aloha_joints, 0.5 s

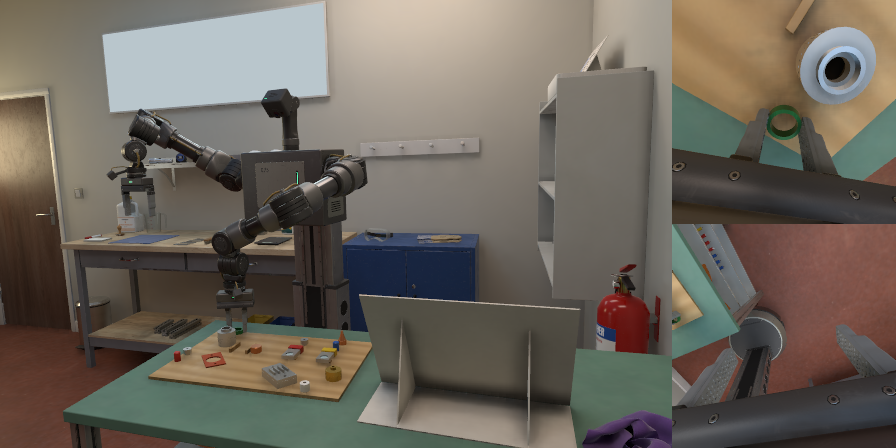R joints 141 46 -131 115 -75 30 151, 454 -366 390, 0 0 -100, 0 -100 0, 110. L joints 80 3 -113 89 -66 -10 28, 460 38 33, 0 0 -100, 54 -84 0, 34. Torso joints 870. Base. Camera 1616 1050 557, -87 -48 -14, -48 88 -4
[1.389, 0.054, -1.969, 1.545, -1.155, -0.174, 0.490, 0.31, 2.463, 0.798, -2.281, 2.010, -1.316, 0.522, 2.632, 1.00, 0.870, 0.000, 0.000, 0.000]

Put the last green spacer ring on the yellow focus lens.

[1.477, 0.391, -1.996, 1.910, -1.160, -0.231, 0.494, 0.00, 2.465, 0.799, -2.282, 2.010, -1.316, 0.522, 2.631, 1.00, 0.869, 0.000, 0.000, 0.000]
